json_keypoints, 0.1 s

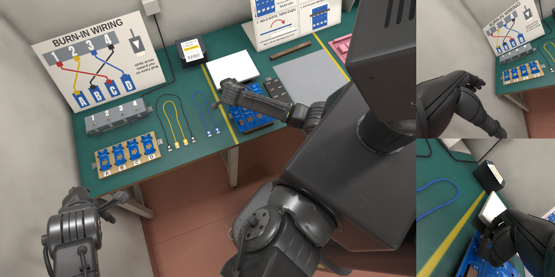R 509 -200 827, -1 -20 -98, 85 -52 10, 0, tips 15 31 90, 16 46 92, 6 37 54, -8 35 48, -18 35 44. L 414 386 1156, 0 0 -100, -100 0 0, 81, tips 13 10 103, 18 -89 104, 3 -90 105, -11 -90 102, -24 -88 86. Base. Camera 113 267 1738, 33 -26 -91, -76 -65 -9
{"right": {"points": [510.9, -175.8, 944.9, 500.8, -194.5, 826.4, 517.8, -205.0, 828.3], "thumb": [14.8, 31.2, 90.3], "index": [16.0, 45.7, 91.6], "middle": [5.6, 37.4, 54.2], "ring": [-8.4, 35.2, 48.2], "little": [-18.1, 34.7, 43.7]}, "left": {"points": [413.9, 386.2, 1276.5, 363.3, 386.0, 1156.6, 463.9, 386.0, 1156.4], "thumb": [12.6, 10.4, 103.3], "index": [17.7, -89.0, 104.3], "middle": [3.3, -89.5, 105.3], "ring": [-10.6, -90.1, 102.1], "little": [-23.7, -87.9, 85.7]}, "base": [0.0, 0.0, 0.000]}

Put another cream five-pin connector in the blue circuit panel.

{"right": {"points": [510.0, -173.8, 944.4, 499.9, -192.5, 825.9, 517.2, -203.2, 827.8], "thumb": [15.6, 35.1, 88.8], "index": [16.1, 41.0, 89.6], "middle": [5.6, 37.5, 54.2], "ring": [-8.5, 35.2, 48.1], "little": [-17.8, 34.7, 43.6]}, "left": {"points": [413.5, 386.0, 1276.6, 363.1, 385.9, 1156.7, 463.7, 385.9, 1156.6]}}
